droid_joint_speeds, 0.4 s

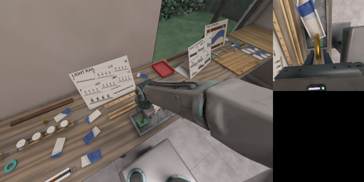R joints -59 11 27 123 -7 47 91, 101 381 196, 0 -1 -100, 0 -100 1, 31. Torso joints 516. Base. Head 60 54. Camera -40 213 717, 29 51 -81, 87 -50 0

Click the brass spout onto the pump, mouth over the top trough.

[0.04, -0.12, 0.02, -0.08, 0.09, 0.19, -0.09, 0.72, 0.001, 0.000, 0.000, 0.000, 0.00, 0.00]
